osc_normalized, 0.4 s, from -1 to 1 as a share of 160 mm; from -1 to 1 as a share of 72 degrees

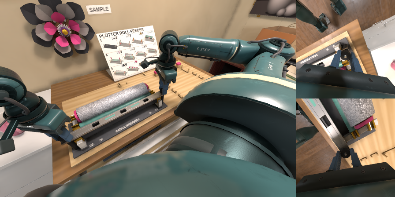R 310 -381 967, 0 0 -100, 88 -48 0, 28. L 388 27 964, -1 0 -100, 78 63 -1, 28. Base. Head -45 45. Camera 86 -58 1295, 50 -50 -71, -71 -71 0

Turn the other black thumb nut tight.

[0.000, 0.000, 0.000, -0.001, 0.002, -0.087, 1.00, 0.000, -0.001, 0.000, -0.003, 0.005, -0.058, 1.00, 0.000, 0.000, 0.000, 0.000, 0.000]
